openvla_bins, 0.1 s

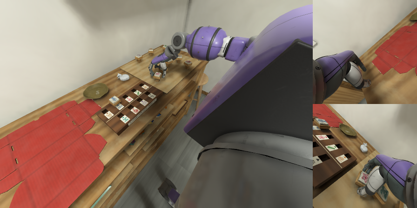R 9 -179 635, 0 64 77, -93 -29 24, 54, tips 15 12 124, 24 81 125, 7 82 125, -10 41 66. L -577 240 159, 0 64 77, 65 58 -49, 17, tips 15 -24 124, 16 -69 126, 7 -43 74, -10 -40 66. Base. Head -51 50. Camera 1229, 0 -64 -77

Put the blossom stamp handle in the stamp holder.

128 128 128 128 128 128 122 128 130 128 128 126 128 128 126 128 128 128 128 128 128 128 128 128 128 44 128 128 128 128 128 128 128 128 128 128 128 128 128 128 128 128 128
